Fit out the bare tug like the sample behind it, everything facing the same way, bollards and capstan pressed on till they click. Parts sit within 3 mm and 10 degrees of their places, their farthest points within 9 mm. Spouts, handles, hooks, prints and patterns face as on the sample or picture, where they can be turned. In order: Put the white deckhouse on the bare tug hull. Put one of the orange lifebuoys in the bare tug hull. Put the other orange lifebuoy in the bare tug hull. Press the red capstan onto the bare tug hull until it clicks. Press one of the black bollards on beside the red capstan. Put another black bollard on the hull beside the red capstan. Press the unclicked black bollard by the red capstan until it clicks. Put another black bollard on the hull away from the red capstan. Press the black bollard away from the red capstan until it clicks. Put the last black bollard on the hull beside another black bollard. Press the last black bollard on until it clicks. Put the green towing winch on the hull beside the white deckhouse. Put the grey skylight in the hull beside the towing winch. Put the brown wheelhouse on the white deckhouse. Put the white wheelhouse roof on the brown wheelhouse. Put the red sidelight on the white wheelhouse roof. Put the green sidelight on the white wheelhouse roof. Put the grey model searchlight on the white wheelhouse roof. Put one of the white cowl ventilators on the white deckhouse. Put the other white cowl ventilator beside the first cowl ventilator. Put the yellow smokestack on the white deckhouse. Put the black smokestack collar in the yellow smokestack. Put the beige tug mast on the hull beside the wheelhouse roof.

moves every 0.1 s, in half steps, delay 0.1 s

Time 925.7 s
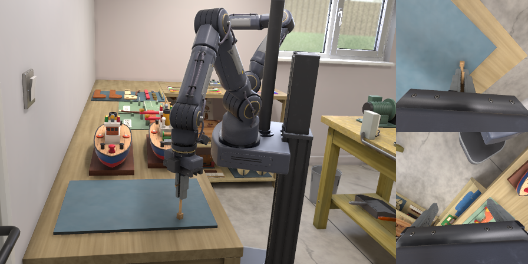C517 R534567748500600500442500419110e603503712 L496627498500600500570500429006e512509546

L486438521500502500500
L469432543500506500500
L455438564500508500500
L446450577500512500500
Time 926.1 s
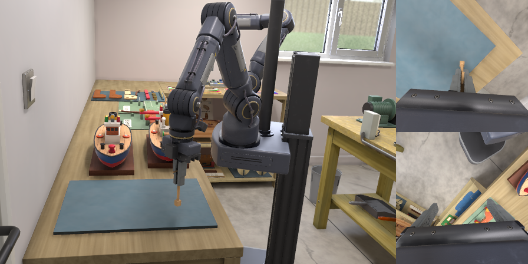C517 R534567748500600500442500419110e603503712 L491614503500600500568500427006e521501554

L442464583502514499500
L440470584502516499500
L439472586500516500500
L439472586500518500500
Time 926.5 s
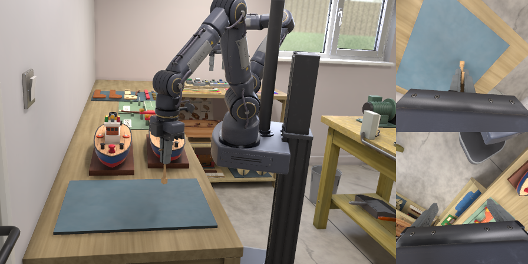C517 R534567748500600500442500419110e603503712 L481607518500600500562500421006e525498558

L439472586500518500500
L439472586500518500500
L437474589500520500500
L437476587503520501500
